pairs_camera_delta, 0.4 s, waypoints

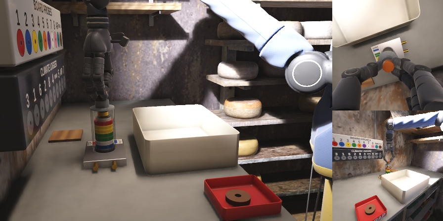R -187 -57 883, 1 97 25, -18 25 -95, 21, tips 0 -23 176, 15 20 178, -15 20 177. Base. Camera 1222, -1 -97 -24

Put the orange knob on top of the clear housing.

position x=+1 y=-1 z=-2 rotation rx=+0.4 ry=+39.1 rz=+10.3 grip=-15 thumb thumb_x=+0 thumb_y=+12 thumb_z=-4 index index_x=+0 index_y=-8 index_z=-2 middle middle_x=+0 middle_y=-8 middle_z=-3 | base forward=+0 left=+0 turn_left=+0.0
